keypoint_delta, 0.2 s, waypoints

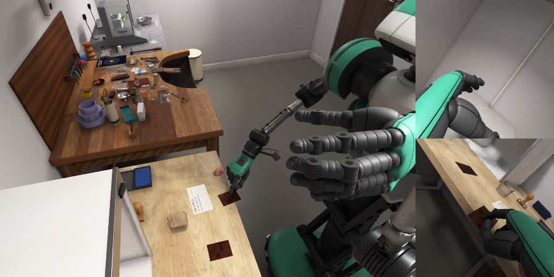R 80 860 672, -17 97 -17, -69 -24 -68, 0, tips 33 78 94, 29 109 122, 5 40 64, -10 37 59, -22 38 55. L 100 194 227, -95 11 30, 32 31 90, 96, tips 15 12 123, 21 -106 124, 4 -106 125, -13 -107 122, -28 -104 102. Camera 854, -3 66 75, 100 5 0

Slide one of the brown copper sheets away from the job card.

R499505507504500505504501505t500500500i497488503m500500500r500500500l500500500 L499500501500500499500500499
